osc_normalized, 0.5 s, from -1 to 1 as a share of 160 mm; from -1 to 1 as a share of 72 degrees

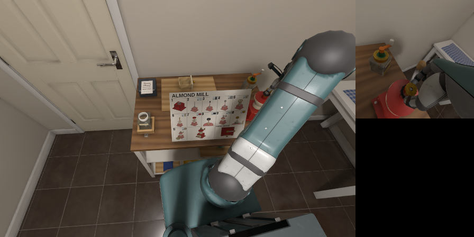R 461 -442 1072, 14 23 -96, 33 -93 -17, 17, tips 13 25 124, 17 69 125, 6 45 62. Base. Head -12 58. Camera 7 159 1702, 51 -10 -85, -20 -98 0

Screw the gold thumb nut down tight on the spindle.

[0.000, 0.001, 0.154, 0.000, 0.000, 0.000, 0.61, 0.005, -0.013, 0.000, -0.007, -0.001, 0.000, -0.002, -0.010, 0.049, 0.000, 0.000, 0.000, 0.000, 0.000]
